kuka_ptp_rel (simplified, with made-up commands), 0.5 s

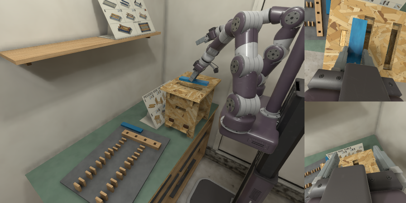R joints 12 -19 1 125 6 15 -7, 446 -263 1466, 83 -14 -53, -17 -99 0, 94. L joints -47 18 -5 117 147 -34 -108, 399 -74 1267, 44 -3 -90, -2 -100 3, 39. Torso joints 898. Base. Camera 26 868 1678, 52 -68 -52, -80 -60 0

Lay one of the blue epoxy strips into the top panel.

R: PTP_REL {A1 0.01, A2 0.06, A3 0.01, A4 -0.04, A5 0.01, A6 -0.01, A7 -0.02}
L: PTP_REL {A1 -0.74, A2 6.78, A3 0.05, A4 -6.65, A5 -0.72, A6 -2.65, A7 0.12}
L: GRIP(29.2)
